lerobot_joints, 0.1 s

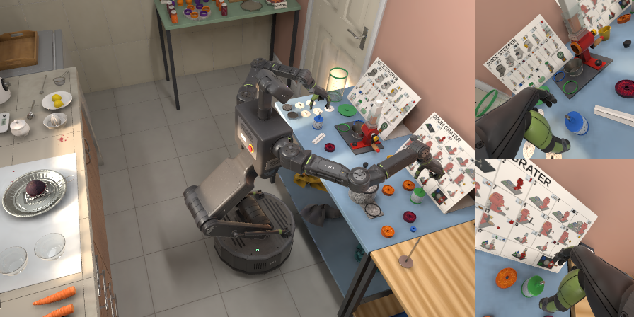R joints 98 61 -81 61 -110 71 -155, 592 -543 167, 0 0 -100, 90 -43 0, 77, tips 15 1 124, 24 93 125, 6 93 125, -10 40 66, -22 39 59. L joints 91 52 -77 119 71 -75 51, 467 135 139, -2 -6 -100, -94 33 0, 76, tips 15 -1 125, 23 -93 126, 6 -92 125, -10 -40 66, -21 -39 59. Torso joints 264. Base. Camera -753 -1244 1569, 32 62 -72, 89 -45 0
{"right_j1.pos": 97.7, "right_j2.pos": 61.5, "right_j3.pos": -81.4, "right_j4.pos": 61.3, "right_j5.pos": -109.8, "right_j6.pos": 71.5, "right_j7.pos": -154.6, "right_grip.pos": 80, "right_thumb_x.pos": 15.2, "right_thumb_y.pos": 0.6, "right_thumb_z.pos": 124.3, "right_index_x.pos": 23.6, "right_index_y.pos": 92.5, "right_index_z.pos": 125.3, "right_middle_x.pos": 6.1, "right_middle_y.pos": 92.8, "right_middle_z.pos": 125.4, "right_ring_x.pos": -10.0, "right_ring_y.pos": 40.1, "right_ring_z.pos": 66.0, "right_little_x.pos": -21.7, "right_little_y.pos": 38.9, "right_little_z.pos": 59.4, "left_j1.pos": 91.4, "left_j2.pos": 51.7, "left_j3.pos": -77.3, "left_j4.pos": 119.4, "left_j5.pos": 71.4, "left_j6.pos": -74.6, "left_j7.pos": 51.3, "left_grip.pos": 80, "left_thumb_x.pos": 15.2, "left_thumb_y.pos": -1.1, "left_thumb_z.pos": 124.6, "left_index_x.pos": 23.3, "left_index_y.pos": -92.6, "left_index_z.pos": 125.6, "left_middle_x.pos": 6.3, "left_middle_y.pos": -92.5, "left_middle_z.pos": 125.0, "left_ring_x.pos": -9.7, "left_ring_y.pos": -40.5, "left_ring_z.pos": 66.0, "left_little_x.pos": -20.9, "left_little_y.pos": -39.5, "left_little_z.pos": 59.3, "t1.pos": 263.7, "forward.pos": 0.0, "left.pos": 0.0, "turn_left.pos": 0.0}

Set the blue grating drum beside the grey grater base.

{"right_j1.pos": 93.2, "right_j2.pos": 63.0, "right_j3.pos": -82.2, "right_j4.pos": 62.1, "right_j5.pos": -109.8, "right_j6.pos": 66.7, "right_j7.pos": -153.0, "right_grip.pos": 80, "right_thumb_x.pos": 14.8, "right_thumb_y.pos": 0.7, "right_thumb_z.pos": 124.2, "right_index_x.pos": 23.6, "right_index_y.pos": 92.5, "right_index_z.pos": 125.1, "right_middle_x.pos": 6.0, "right_middle_y.pos": 93.1, "right_middle_z.pos": 125.3, "right_ring_x.pos": -10.0, "right_ring_y.pos": 40.1, "right_ring_z.pos": 65.9, "right_little_x.pos": -21.4, "right_little_y.pos": 38.8, "right_little_z.pos": 59.3, "left_j1.pos": 92.1, "left_j2.pos": 48.5, "left_j3.pos": -80.3, "left_j4.pos": 119.4, "left_j5.pos": 67.8, "left_j6.pos": -75.4, "left_j7.pos": 52.9, "left_grip.pos": 80, "left_thumb_x.pos": 15.3, "left_thumb_y.pos": -1.0, "left_thumb_z.pos": 124.5, "left_index_x.pos": 23.3, "left_index_y.pos": -92.8, "left_index_z.pos": 125.6, "left_middle_x.pos": 6.3, "left_middle_y.pos": -92.6, "left_middle_z.pos": 125.0, "left_ring_x.pos": -9.7, "left_ring_y.pos": -40.5, "left_ring_z.pos": 65.6, "left_little_x.pos": -20.7, "left_little_y.pos": -39.5, "left_little_z.pos": 59.3, "t1.pos": 263.6, "forward.pos": 0.0, "left.pos": 0.0, "turn_left.pos": 0.0}
